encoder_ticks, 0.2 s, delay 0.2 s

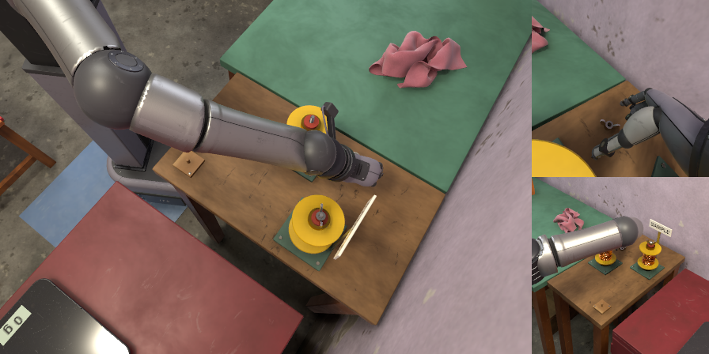R joints 102 52 43 72 121 15 -158, 630 -287 47, 8 37 -93, 98 -21 0, 57, tips 13 -10 103, 13 84 106, 5 37 62, -8 34 55. Torso joints 764. Base. Camera 466 -582 703, -3 36 -93, 99 12 1
3204,2641,2541,2866,3421,2219,254,57,13,-10,103,13,84,106,5,37,62,-8,34,55,764,0,0,2048

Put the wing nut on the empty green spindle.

3103,2622,2624,2792,3457,2222,183,30,13,11,104,13,65,105,5,37,62,-8,34,55,764,0,0,2048
